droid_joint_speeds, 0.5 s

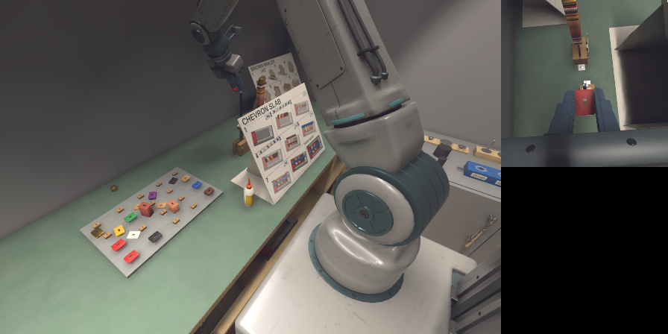R joints 15 35 -8 85 -33 53 -91, 597 -313 293, 0 -53 -84, -100 1 0, 22. Torso joints 586. Base. Camera 82 300 562, 46 -63 -62, -80 -60 1

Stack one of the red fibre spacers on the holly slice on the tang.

[0.08, 0.05, 0.00, -0.06, 0.01, -0.03, -0.07, 0.89, 0.000, 0.000, 0.000, 0.000]
